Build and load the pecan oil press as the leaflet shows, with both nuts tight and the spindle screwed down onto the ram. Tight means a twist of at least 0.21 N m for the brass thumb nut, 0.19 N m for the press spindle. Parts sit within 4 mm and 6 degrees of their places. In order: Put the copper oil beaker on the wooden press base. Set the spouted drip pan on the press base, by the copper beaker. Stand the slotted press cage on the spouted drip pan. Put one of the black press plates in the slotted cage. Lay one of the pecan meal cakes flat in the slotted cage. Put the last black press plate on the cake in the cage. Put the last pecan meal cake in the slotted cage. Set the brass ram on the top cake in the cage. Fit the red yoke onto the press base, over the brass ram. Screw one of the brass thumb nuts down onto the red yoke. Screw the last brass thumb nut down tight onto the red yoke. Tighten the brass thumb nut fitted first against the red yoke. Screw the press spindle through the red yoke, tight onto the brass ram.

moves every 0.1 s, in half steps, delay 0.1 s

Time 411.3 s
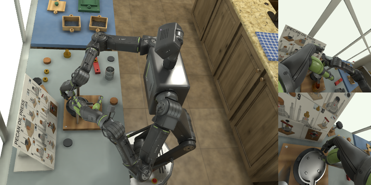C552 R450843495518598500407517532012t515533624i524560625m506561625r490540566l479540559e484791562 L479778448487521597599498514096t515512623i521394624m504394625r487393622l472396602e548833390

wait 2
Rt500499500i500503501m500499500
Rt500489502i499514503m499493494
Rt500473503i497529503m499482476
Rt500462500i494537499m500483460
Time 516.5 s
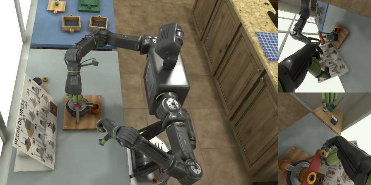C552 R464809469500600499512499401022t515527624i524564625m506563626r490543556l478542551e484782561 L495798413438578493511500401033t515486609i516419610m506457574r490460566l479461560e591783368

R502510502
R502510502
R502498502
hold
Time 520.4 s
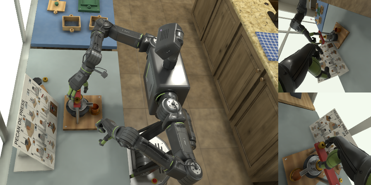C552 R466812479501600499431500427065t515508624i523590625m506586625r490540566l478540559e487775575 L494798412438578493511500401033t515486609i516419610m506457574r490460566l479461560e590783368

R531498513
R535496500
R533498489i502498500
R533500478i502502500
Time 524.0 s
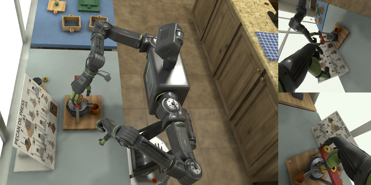C552 R469812473501600500432500427065t515508624i525587625m507590625r490540567l479539560e486774569 L495798413438578493511500401033t515486609i516419610m506457574r490460566l479461560e591784368

R487500532
R497498533i498494500m500499500
R509498529i498491500m500501500
R520498523i498489500
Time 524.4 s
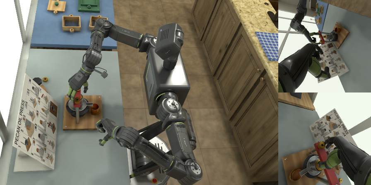C552 R466812479501600500431500427065t515508624i524592625m506584625r490540567l479539560e487775575 L494798413438578493511500401033t515486609i516419610m506457574r490460566l479461560e590784368

R529498514i500489500
R535498500i501491501m500501501
R537498488
R537500478
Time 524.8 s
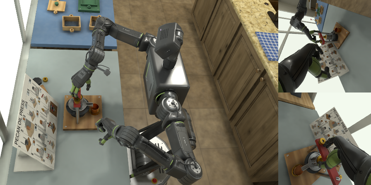C552 R470812482500600500431500428059t515508624i521579625m506585625r490540567l479539560e487774576 L495798413438578493511500401033t515486609i516419610m506457574r490460566l479461560e591784368

R534500470i503504500
R529500467i503505500m502502500e495486468
R524502462i502506500e494490464
R510504462i500504500m504512501
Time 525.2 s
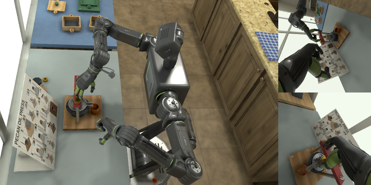C552 R476811477500600499430500428055t515508624i525581626m504574624r490540567l479539560e486772570 L495798414438578493511500401033t515486609i516419610m506457574r490460566l479461560e590783368

R497504466i499503500m503516502
R482504479m502517502
R474502492m501513501
R477500506m500502500
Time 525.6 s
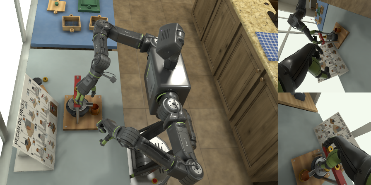C552 R474812470501600500431500427064t515508624i524585626m508590626r490540567l479539560e485773566 L495798412438578493511501401033t515486609i516419610m506457574r490460566l479461560e591783368

R478496516m499495500
R478496524m498493500
R478498526m498493500
R487498518m499493500
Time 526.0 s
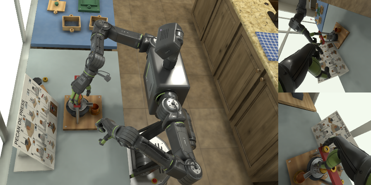C552 R469812473501600500432500427065t515508624i525587626m507590626r490540567l479539560e486774569 L495798413438578493511500401033t515486609i516419610m506457574r490460566l479461560e591783368

R496498511m499494499
Ri498495500
Ri498494500
Ri498493500
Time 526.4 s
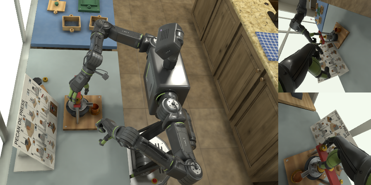C552 R467812474501600500432500427063t515508624i525589625m506583625r490540567l479539560e486774570 L495798412438578493511500401033t515486609i516419610m506457574r490460566l479461560e590783368

Ri498492500m501500500
R501498508
R499498516i498491500m501501500
R494498527i498490499
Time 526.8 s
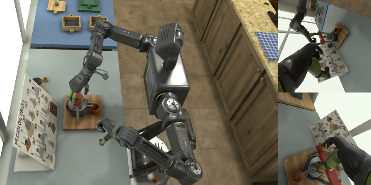C552 R467812475501600500432500427063t515508624i524589625m506583625r490540567l479539560e486774571 L495798412438578493511500401033t515486609i516419610m506457574r490460566l479461560e590783368

R499498531m500502500
R511498529i499488500
R524498521i500489500
R530498511
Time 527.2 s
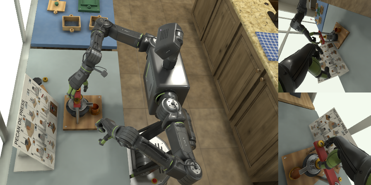C552 R466812481501600500431500428061t515508624i522583625m506585625r490540567l479539560e487775576 L494798413438578493511500401033t515486609i516419610m506457574r490460566l479461560e591783368

R533498501i501496500
R533498491i502500500
R531498481i502503501e497488480
R530500475i502506501
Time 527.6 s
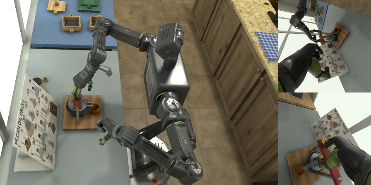C552 R472812480500600500431500428057t515508624i523576625m505585625r490540567l479539560e487774575 L495798413438578493511500401033t515486609i516419610m506457574r490460566l479461560e591784368

R529500469i502507501m502502501
R524500464i501507500
R510504464i500504500m504511502
R495504468m503513502
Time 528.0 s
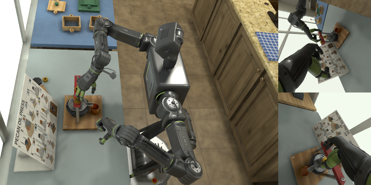C552 R477811475500600499431499428057t515508624i525584626m505576624r490540567l479539560e486772569 L495798413438578493511500401033t515486609i516419610m506457574r490460566l479461560e590784368

R483504481m502515502
R475502494m501511501
R477500506m499501500
R478496512m499496500
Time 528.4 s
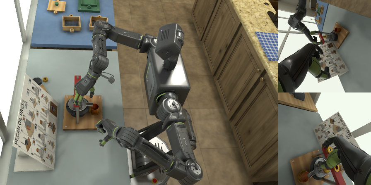C552 R473812470501600500432501427065t515508624i524585626m508591626r490540567l479539560e485773566 L494798412438578493511501401033t515486609i516419610m506457574r490460566l479461560e590784368

R474496504m498494499
R472498492m499493499
R476498488
R480498489500494500500m500499500
